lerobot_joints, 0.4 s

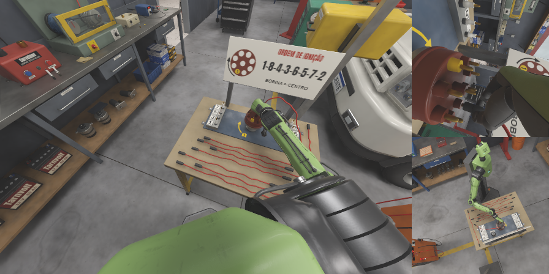R joints 1 44 97 -38 -26, 557 -499 162, 42 -79 -44, 88 47 0, 2, tips 15 35 123, 16 59 125, 7 45 63, -10 43 56. Torso joints 775. Base. Head -18 56. Camera 116 -20 698, 53 -17 -83, -31 -95 0
{"j1.pos": 0.7, "j2.pos": 43.9, "j3.pos": 97.2, "j4.pos": -37.6, "j5.pos": -25.8, "grip.pos": 2, "thumb_x.pos": 15.1, "thumb_y.pos": 35.4, "thumb_z.pos": 123.4, "index_x.pos": 15.7, "index_y.pos": 59.0, "index_z.pos": 125.0, "middle_x.pos": 6.6, "middle_y.pos": 45.4, "middle_z.pos": 62.8, "ring_x.pos": -10.2, "ring_y.pos": 42.8, "ring_z.pos": 56.0, "t1.pos": 774.9, "forward.pos": 0.0, "left.pos": 0.0, "turn_left.pos": 0.0, "pan.pos": -18.1, "tilt.pos": 56.0}

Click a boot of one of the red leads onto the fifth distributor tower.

{"j1.pos": -1.5, "j2.pos": 44.9, "j3.pos": 94.9, "j4.pos": -33.9, "j5.pos": -24.3, "grip.pos": 0, "thumb_x.pos": 23.1, "thumb_y.pos": 79.4, "thumb_z.pos": 96.4, "index_x.pos": 27.4, "index_y.pos": 13.5, "index_z.pos": 92.1, "middle_x.pos": 6.6, "middle_y.pos": 45.5, "middle_z.pos": 62.9, "ring_x.pos": -10.2, "ring_y.pos": 42.8, "ring_z.pos": 55.9, "t1.pos": 774.3, "forward.pos": 0.0, "left.pos": 0.0, "turn_left.pos": 0.0, "pan.pos": -18.0, "tilt.pos": 56.0}
